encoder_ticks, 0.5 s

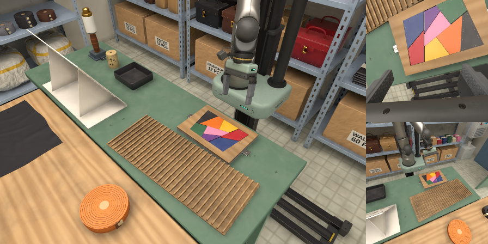R joints -40 -17 -7 141 -5 34 52, 319 171 903, 32 19 -93, -21 -94 -27, 110. Torso joints 358. Base. Camera 959 547 1481, -50 -51 -70, -70 71 -2
1593,1853,1970,3658,1990,2431,2635,110,358,0,0,2048

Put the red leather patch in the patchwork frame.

done
